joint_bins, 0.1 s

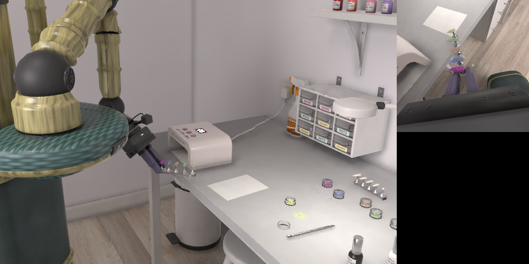R joints -100 62 -6 133 79 -36 24, 175 318 47, 65 0 -76, 0 -100 0, 15. Torso joints 715. Camera 620 -721 567, -28 90 -34, 95 30 1

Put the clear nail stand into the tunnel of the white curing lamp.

131 129 142 123 128 116 119 1 129
